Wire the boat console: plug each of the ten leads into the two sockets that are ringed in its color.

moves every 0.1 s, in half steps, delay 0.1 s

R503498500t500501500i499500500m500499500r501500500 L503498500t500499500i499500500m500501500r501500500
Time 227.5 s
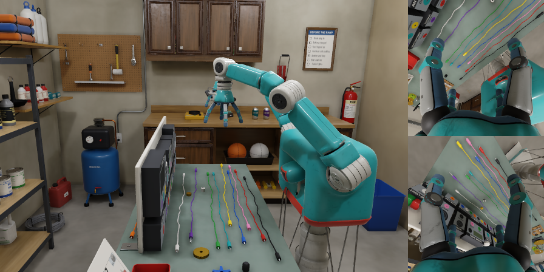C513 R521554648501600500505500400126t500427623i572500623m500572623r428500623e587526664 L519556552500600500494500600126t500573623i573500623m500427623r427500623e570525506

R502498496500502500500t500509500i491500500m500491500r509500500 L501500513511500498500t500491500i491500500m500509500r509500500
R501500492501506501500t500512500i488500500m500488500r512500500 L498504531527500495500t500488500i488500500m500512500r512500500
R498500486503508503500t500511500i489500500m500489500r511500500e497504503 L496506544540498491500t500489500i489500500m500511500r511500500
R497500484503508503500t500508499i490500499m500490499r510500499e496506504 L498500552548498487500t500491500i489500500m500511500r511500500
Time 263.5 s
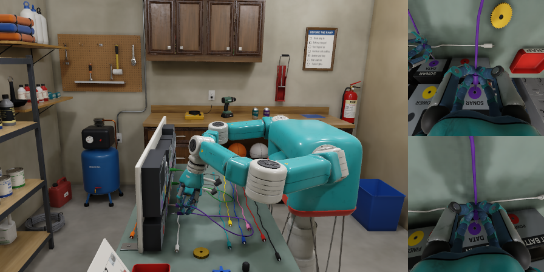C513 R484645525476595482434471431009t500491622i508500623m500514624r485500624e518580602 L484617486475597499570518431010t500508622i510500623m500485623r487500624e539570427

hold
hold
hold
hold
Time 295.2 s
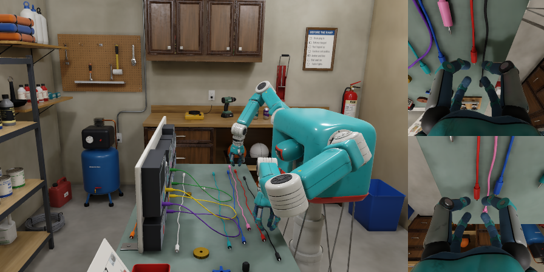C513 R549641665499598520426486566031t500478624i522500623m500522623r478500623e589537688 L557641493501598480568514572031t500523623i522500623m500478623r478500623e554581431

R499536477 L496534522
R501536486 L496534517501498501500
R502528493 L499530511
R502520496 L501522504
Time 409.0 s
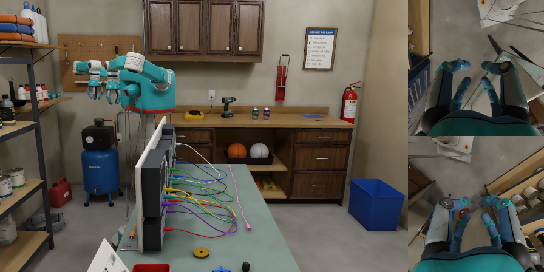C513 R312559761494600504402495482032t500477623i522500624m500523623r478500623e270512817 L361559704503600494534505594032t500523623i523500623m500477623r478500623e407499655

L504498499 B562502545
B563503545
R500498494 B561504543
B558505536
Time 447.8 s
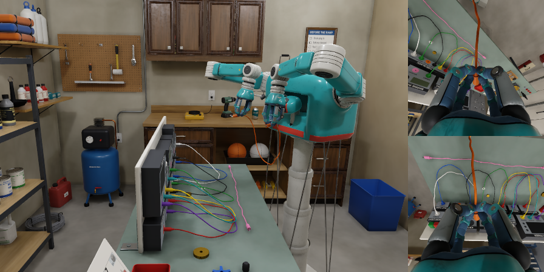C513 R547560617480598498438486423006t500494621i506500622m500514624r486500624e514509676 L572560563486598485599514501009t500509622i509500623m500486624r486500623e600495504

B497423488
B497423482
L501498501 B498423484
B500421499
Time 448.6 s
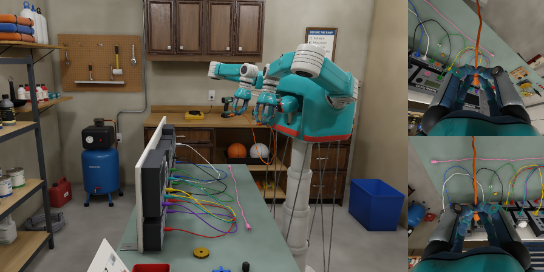C513 R544560625480598500430486430006t500495621i506500622m500514624r486500624e519509687 L564560568485598487598514490009t500509622i509500623m500486624r486500623e586495506

B497418492
B498417496
B498417496
B498416499
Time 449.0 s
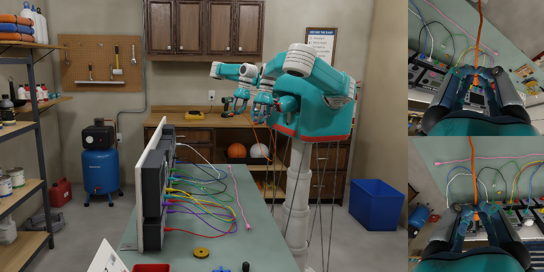C513 R543560629480598502426486435006t500495621i506500622m500514624r486500624e521509691 L560560572484598488598514483009t500509622i509500623m500486624r486500623e579495507

B498415505
B498414504
B497414501
B497413506
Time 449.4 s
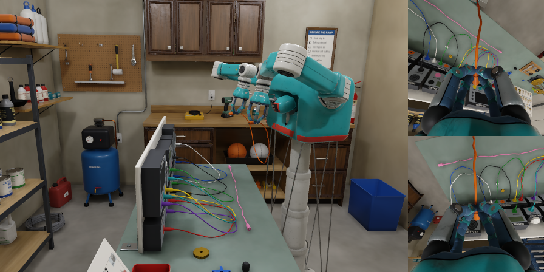C513 R543560632480598503423486438006t500495621i506500622m500514624r486500624e524509696 L556560574483598489597514479009t500509622i509500623m500486624r486500623e571495509

B496413503
B496413494
B495413485
R500498506 B497413493
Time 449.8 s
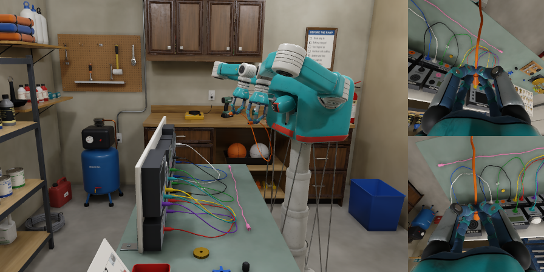C513 R543560633480598503421486440006t500495621i506500622m500514624r486500624e524509696 L555560575483598489596514476009t500509622i509500623m500486624r486500623e570495509

B498411510
B497411514
B496411512
B493414490
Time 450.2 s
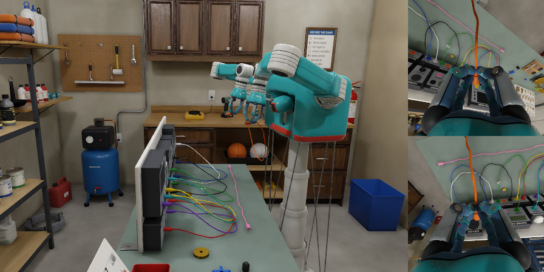C513 R540560631480598502423486437006t500495621i506500622m500514624r486500624e523509698 L554560573484598488597514480009t500509622i509500623m500486624r486500623e568495510

hold
hold
hold
hold
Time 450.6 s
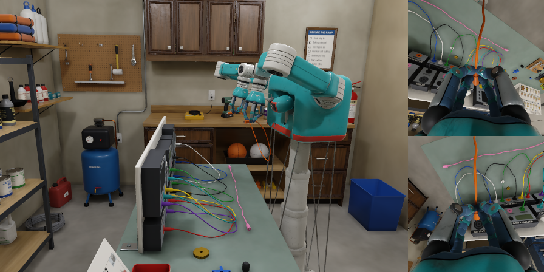C513 R542560638480598504419486444006t500495621i506500622m500514624r486500624e527509703 L552560579482598490595514472009t500509622i509500623m500486624r486500623e563495513

hold
hold
hold
hold
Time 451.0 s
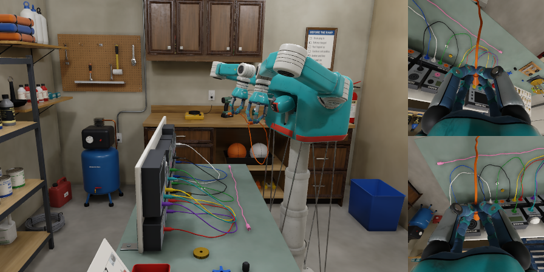C513 R542560632480598502424486437006t500495621i506500622m500514624r486500624e521509696 L556560574483598489597514480009t500509622i508500623m500486624r486500623e571495509

hold
hold
B500500501
hold
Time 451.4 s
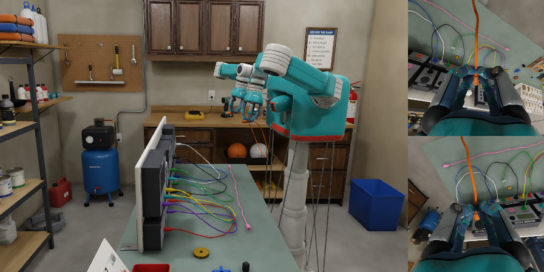C513 R541560638480598504419486443006t500495621i506500622m500514624r486500624e527509704 L550560579483598489595514473009t500509622i508500623m500486624r486500623e561495514

hold
hold
hold
hold
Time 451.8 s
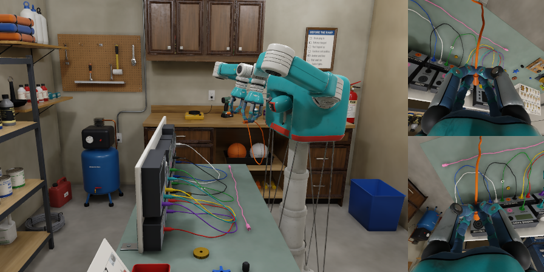C513 R541560638480598504419486443006t500495621i506500622m500514624r486500624e526509703 L551560579483598490595514473009t500509622i508500623m500486624r486500623e562495513

hold
hold
R500498503
hold
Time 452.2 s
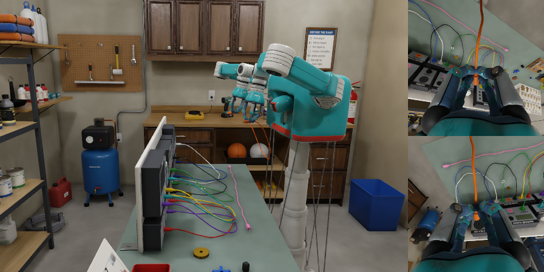C513 R542560638480598504419486443006t500495621i506500622m500514624r486500624e527509703 L552560579483598490595514473009t500509622i508500623m500486624r486500623e562495513

hold
hold
hold
hold
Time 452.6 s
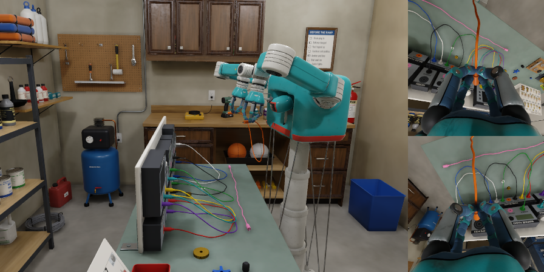C513 R542560638480598504419486443006t500495621i506500622m500514624r486500624e527509704 L552560579483598490595514473009t500509622i508500623m500486624r486500623e562495513

hold
hold
hold
hold
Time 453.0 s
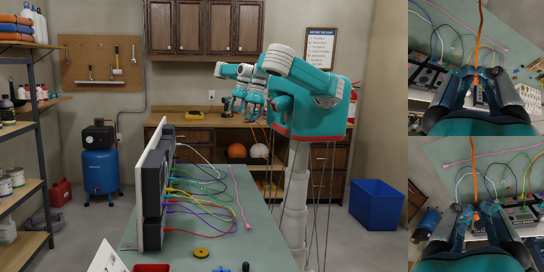C513 R542560638480598504419486443006t500495621i506500622m500514624r486500624e527509704 L552560579483598490595514473009t500509622i508500623m500486624r486500623e562495513

hold
hold
hold
hold
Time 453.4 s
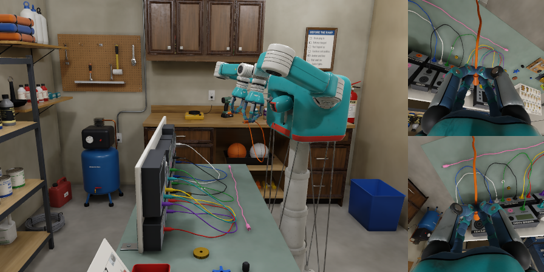C513 R542560638480598504419486443006t500495621i506500622m500514624r486500624e527509704 L552560579483598490595514473009t500509622i508500623m500486624r486500623e562495513

hold
hold
hold
hold
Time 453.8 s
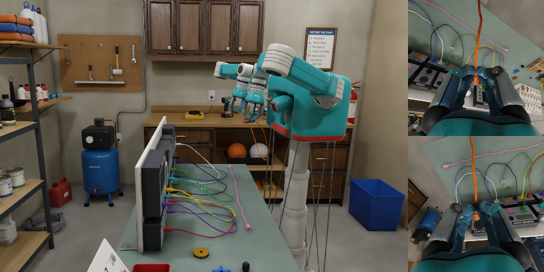C513 R542560638480598504419486443006t500495621i506500622m500514624r486500624e527509704 L552560579483598490595514473009t500509622i508500623m500486624r486500623e562495513

hold
hold
hold
hold
